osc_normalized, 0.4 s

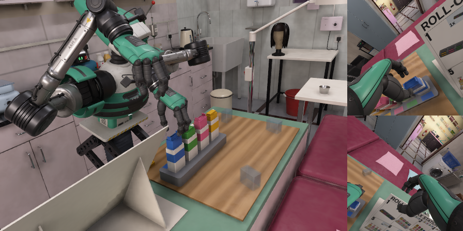R 522 -281 359, 1 0 -100, 100 -1 1, 38, tips 15 20 125, 24 73 125, 6 73 126, -10 41 66, -21 39 59. L 477 -156 187, 2 -1 -100, -100 -1 -2, 39, tips 15 -20 124, 24 -73 125, 6 -74 125, -10 -41 64, -22 -40 58. Base. Camera 929 -701 546, -58 71 -40, 79 60 -9

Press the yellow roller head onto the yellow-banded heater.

[0.000, 0.000, 0.000, 0.000, 0.000, 0.000, 0.22, 0.000, 0.000, 0.000, 0.000, 0.000, 0.000, 0.000, 0.000, 0.000, 0.000, 0.000, 0.000, 0.000, 0.000, 0.000, -0.003, -0.002, 0.115, 0.000, 0.000, 0.000, 0.18, 0.000, 0.000, 0.000, 0.000, 0.000, 0.000, 0.000, 0.000, 0.000, 0.000, -0.001, 0.012, 0.004, 0.011, 0.015, 0.000, 0.000, 0.000]
